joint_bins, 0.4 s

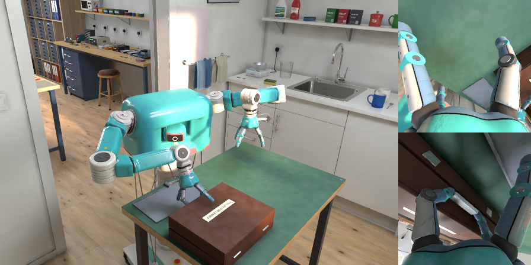R joints 72 52 -65 121 -119 84 160, 466 -148 65, 40 9 -91, -23 97 0, 54, tips 0 -33 123, 97 0 107, 0 34 123, -99 0 106. L joints 89 68 -57 124 -75 100 90, 375 222 206, 7 2 -100, 97 22 8, 126, tips 0 72 123, 96 0 109, 0 -73 123, -96 0 109. Torso joints 362. Base. Camera 1324 -772 847, -73 54 -41, 59 81 2

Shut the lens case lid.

127 128 127 128 127 127 128 78 128 128 128 128 128 128 128 128 128 128 128 128 128 128 128 128 128 128 128 255 128 128 128 128 128 128 128 128 128 128 128 128 128 128 128 128
